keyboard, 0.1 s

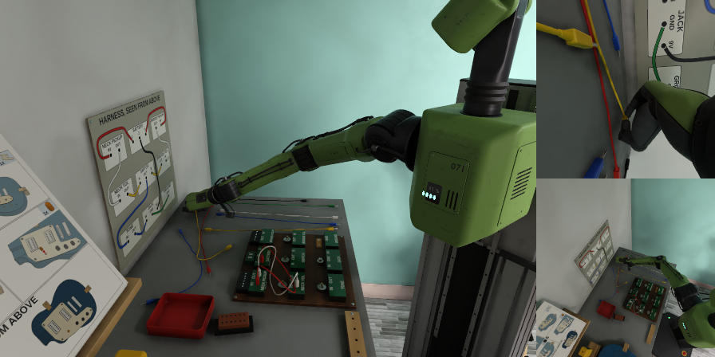R -286 602 1150, -29 66 70, -95 -11 -29, 0, tips 17 35 106, 19 55 108, 7 44 65, -10 41 58. Base. Camera 1412, -1 38 92, 100 2 0

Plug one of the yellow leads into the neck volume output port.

> r9 i1 middle 0 1 0
